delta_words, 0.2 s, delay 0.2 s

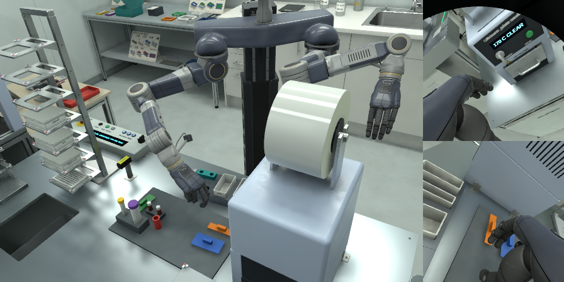R -118 807 834, 1 100 0, 78 -1 -63, 43, tips 14 18 124, 24 76 126, 7 76 125, -10 41 66, -21 39 59. L 451 593 891, 0 100 0, 48 0 88, 96, tips 15 12 123, 21 -106 124, 4 -106 125, -13 -107 122, -28 -104 102. Base. Camera 898, -5 57 82, 100 8 0

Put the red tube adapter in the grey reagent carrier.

R left 93 down 2 near 28 cw 6 close 1t500500500i500500500m500500500l499501499 L right 0 B500500500
